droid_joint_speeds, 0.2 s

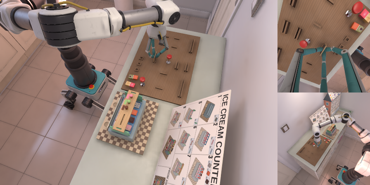R joints 112 15 -115 75 -67 76 48, 590 28 918, 0 0 -100, -100 -9 0, 1, tips 0 -10 199, 5 3 199, -4 3 199. Torso joints 297. Base. Camera 776 -541 1615, -22 43 -88, 92 40 -4

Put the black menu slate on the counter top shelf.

[0.21, 0.36, 0.06, 0.17, 0.04, 0.21, -0.18, 1.00, 0.000, 0.000, 0.000, 0.000, 0.000, 0.000, 0.000, 0.000, 0.000, 0.000, 0.000, 0.000, 0.00]
